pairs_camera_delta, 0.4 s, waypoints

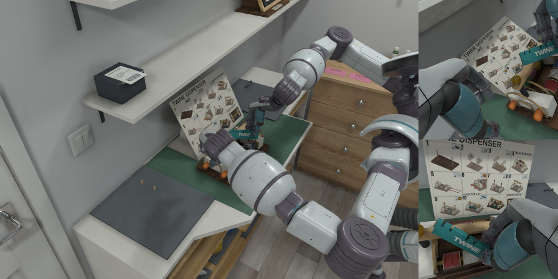R 186 -37 1405, -18 88 43, -36 -47 81, 2, tips 21 45 153, 34 67 154, 9 68 154. L 0 62 1231, -8 61 79, 30 77 -56, 45, tips 21 -25 153, 34 -91 155, 9 -91 154. Base. Camera 1034, -1 -78 -63

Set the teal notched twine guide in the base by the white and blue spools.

R: position x=+14 y=+28 z=+22 rotation rx=+20.6 ry=-14.6 rz=-9.3 grip=-2 thumb thumb_x=+2 thumb_y=+22 thumb_z=-8 index index_x=-2 index_y=-10 index_z=-4 middle middle_x=-1 middle_y=-10 middle_z=-5 | L: position x=+0 y=+0 z=+0 grip=+1 thumb thumb_x=+0 thumb_y=+0 thumb_z=+0 index index_x=+0 index_y=+0 index_z=+0 | base forward=+0 left=+0 turn_left=+0.0
